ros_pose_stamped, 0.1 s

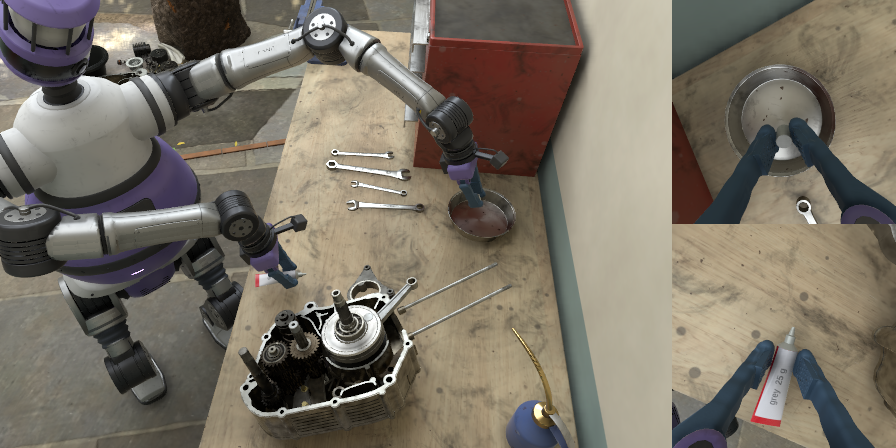R 505 193 48, 19 32 -93, 85 -52 0, 22. L 617 614 93, 35 23 -91, 54 -84 0, 13. Camera 1068 -105 961, -51 38 -77, 61 79 -1
right_pose: {position: {x: 0.5052, y: 0.1931, z: 0.0482}, orientation: {x: -0.856, y: -0.481, z: -0.163, w: 0.093}}
right_gripper: {position: 0.0223}
left_pose: {position: {x: 0.6168, y: 0.6144, z: 0.0930}, orientation: {x: -0.936, y: -0.277, z: -0.207, w: 0.063}}
left_gripper: {position: 0.0133}

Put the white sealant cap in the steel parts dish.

right_pose: {position: {x: 0.5050, y: 0.1931, z: 0.0465}, orientation: {x: -0.856, y: -0.481, z: -0.163, w: 0.093}}
right_gripper: {position: 0.0206}
left_pose: {position: {x: 0.6167, y: 0.6141, z: 0.0899}, orientation: {x: -0.936, y: -0.277, z: -0.207, w: 0.062}}
left_gripper: {position: 0.0004}
